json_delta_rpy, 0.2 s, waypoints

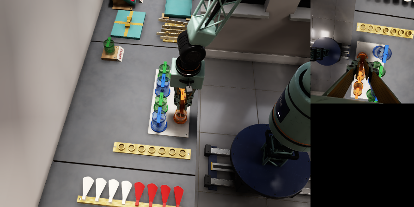R 603 113 947, 0 0 -100, 100 0 0, 17. Base. Camera 650 799 1979, 5 -55 -84, -99 -10 0

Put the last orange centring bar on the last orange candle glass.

{"arm": {"position": {"x": 0.0, "y": 0.0, "z": -11.0}, "grip": 0.07}, "base": {"forward": -0.2, "left": 0.0, "turn_left": 0.0}}
